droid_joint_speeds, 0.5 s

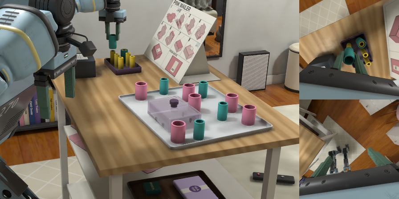R joints 138 53 -64 124 -59 115 -100, 360 -239 288, 0 0 -100, 0 -100 0, 110. L joints 125 116 -78 60 82 -102 34, 92 834 130, 0 0 -100, 100 3 0, 32. Torso joints 328. Base. Camera 805 -1110 698, -25 89 -38, 96 28 2

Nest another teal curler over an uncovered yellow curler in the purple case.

[0.00, 0.00, 0.00, 0.00, 0.00, 0.00, 0.00, 0.00, 0.11, 0.04, -0.32, 0.03, 0.07, 0.21, 0.02, 0.73, 0.000, 0.000, 0.000, 0.000]
